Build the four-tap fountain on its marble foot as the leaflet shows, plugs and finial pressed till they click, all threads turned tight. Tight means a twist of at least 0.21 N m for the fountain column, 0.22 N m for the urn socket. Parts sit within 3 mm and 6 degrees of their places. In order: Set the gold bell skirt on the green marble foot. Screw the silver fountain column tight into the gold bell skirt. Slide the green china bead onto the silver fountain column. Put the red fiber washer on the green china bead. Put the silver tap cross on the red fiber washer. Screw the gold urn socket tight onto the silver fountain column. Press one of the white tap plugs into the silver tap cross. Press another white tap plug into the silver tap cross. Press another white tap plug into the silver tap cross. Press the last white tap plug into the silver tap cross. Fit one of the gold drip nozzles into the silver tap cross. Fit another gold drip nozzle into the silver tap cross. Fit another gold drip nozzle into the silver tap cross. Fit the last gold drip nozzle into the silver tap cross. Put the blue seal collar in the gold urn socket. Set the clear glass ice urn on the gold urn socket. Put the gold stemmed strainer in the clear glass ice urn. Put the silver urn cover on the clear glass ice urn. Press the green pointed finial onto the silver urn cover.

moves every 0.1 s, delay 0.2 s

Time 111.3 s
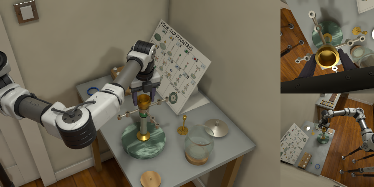C542 R501707465500600500597500524057e456654386

R500500499500558499500
R500500499500558500500
R500500499499558500500
R500500499499557500500e499493501
R500500499500557500500
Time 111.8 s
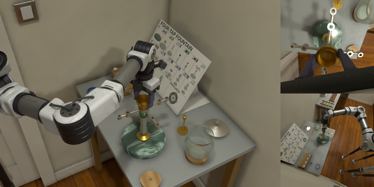C542 R501707465500600501568501426057e456649386

R500500499500557500500
R500500499500557500500
R500500499500557500500
R500500499500557500500
R500500499500557500500
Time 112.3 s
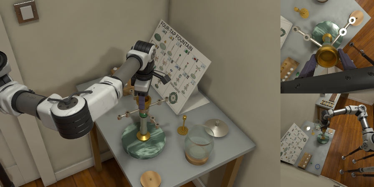C542 R501707465500600500468500405057e455644387

R501500499500557500500
R501500499500557500500e498489503
R501500499499553500500
R501500499499534500500
hold
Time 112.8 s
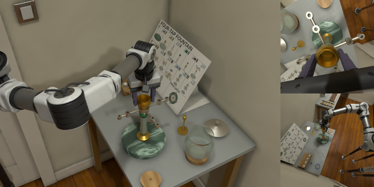C542 R500708465500600501402500482057e454638388

R501500499500502500500
hold
R500500500
hold
hold
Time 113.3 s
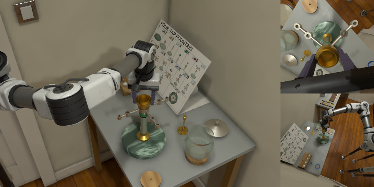C542 R500708465500600500401500512057e453636389

hold
R500500500500500500510
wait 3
R500500500500498500500
R501500500500480500500
R501500500500458500500
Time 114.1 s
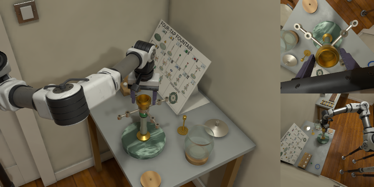C542 R500708465500600500401500512067e453636389

R500500499500446500500
R500500500500443500500
R500500500500442500500
R500500500500442500500
R500500500500442500500e502514497
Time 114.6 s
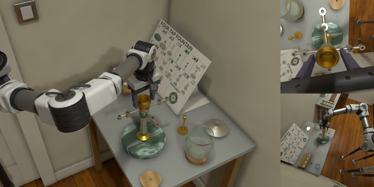C542 R501708465500600500425500434067e454640388

R500500500499442500500
R500500500500443500500
R500500500500443500500
R500500500500442500500
R499500500500442500500
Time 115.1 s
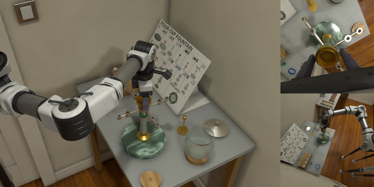C542 R501708465500600500522500402067e455647387

R500501500500443500500
R500500500500443500500
R500500500500442500500
R500500500500442500500e502511500
R500500500499443500500
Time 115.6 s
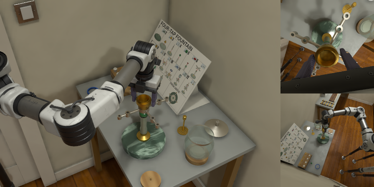C542 R501707465500600500596500473067e456651386

R500500500499443500500
R500500500500442501500
R500500500500442501500
R500501500500442500500
R500501500500442500500
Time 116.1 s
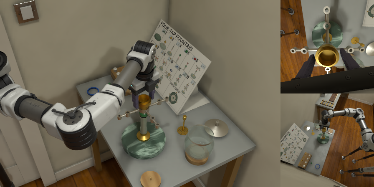C542 R501707465500600500569500572067e456655386

R500500500500443500500
R500499500500443500500
R500500500500442500500e501507501
R500500500499444500496
R500500500499462500500
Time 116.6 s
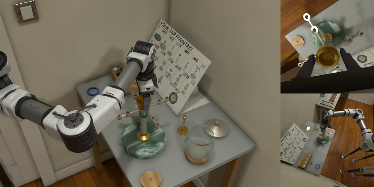C542 R501707465500600500469500595067e457658386

R500500500500484500500
hold
hold
R500500500500501500496
hold
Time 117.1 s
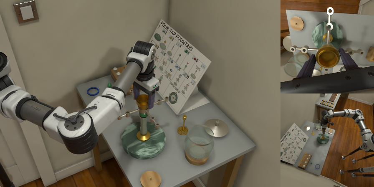C542 R501708465500600500430500572063e457659386

R500500500500500500496
hold
R501500500500500500496
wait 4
R501500499500525500500
R501500499500550500500
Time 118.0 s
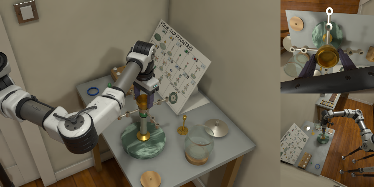C542 R500708465500600500431500572058e457659386

R501500499500559500500
R501500499500560500500
R501500499500561500500e500498500
R501500499500561500500
R501500499500561500500
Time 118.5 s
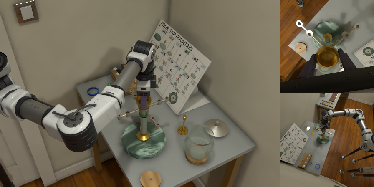C542 R500708465500600500514500599058e457657386

R501500499500561500500
R501500499500561499500
R501500499500560499500
R501500498500560499500
R501500498500561499500
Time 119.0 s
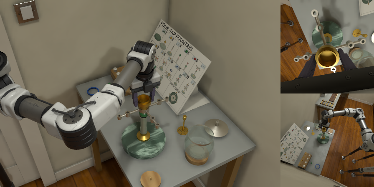C542 R500708465500600500595500531058e456655386

R501500498500561499500
R500500498499561500500
R500500499499561500500
R500500499499561500500
R500500499500560499500
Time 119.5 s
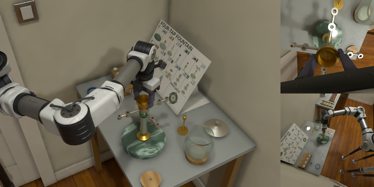C542 R501708465500600500569501428058e456650386

R500500499500560499500e498492500
R500500499499560500500
R500500499500560500500
R500500499500560500500
R500500499500557500500
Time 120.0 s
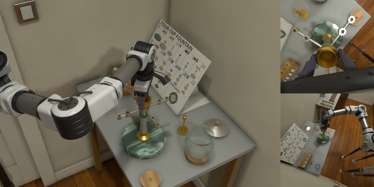C542 R501708465500600500465500406058e455645387

R500499499500546500500
R500499500500534500500
R500499500500526500500
R500499500500521500500
R501499500500516500500
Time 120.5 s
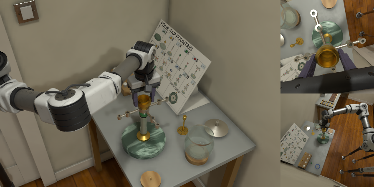C542 R501708465500600500406500465058e454640388

R501499500500513500500
R501499500500509500500
R501499500500506500500
hold
R501499500500502500500
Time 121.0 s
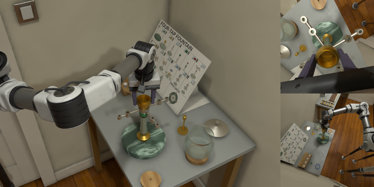C542 R501708465500600500401500488058e454638389

hold
hold
R501499501500501500512
hold
hold
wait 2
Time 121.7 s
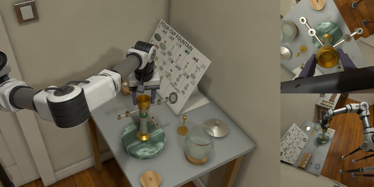C542 R501708465500600500400500491063e454637389

R499500500
R499493500
R500480500500499500500e497495499
R498476508500498500496
R494483522500496500500
R490497537500493500500
